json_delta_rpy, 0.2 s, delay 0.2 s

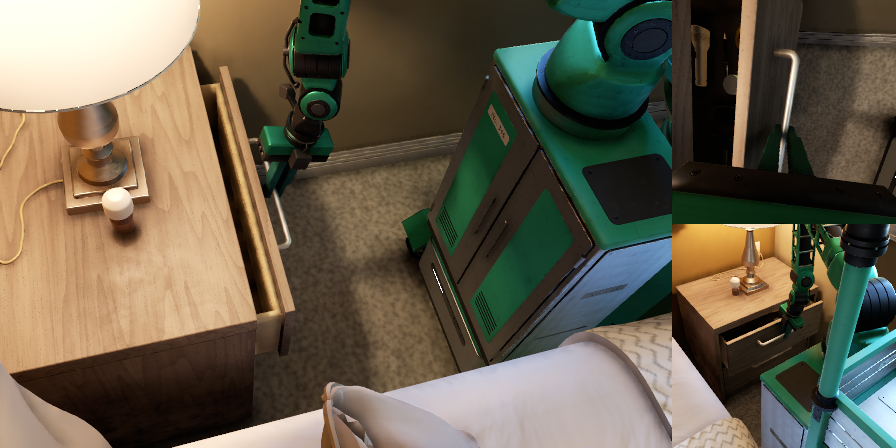R 726 -210 442, 26 0 -97, -97 0 -26, 12. Camera 942 508 1526, -25 -48 -84, -95 28 12

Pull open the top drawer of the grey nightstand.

{"arm": {"position": {"x": -41.1, "y": 0.1, "z": 0.2}, "grip": 0.00}}
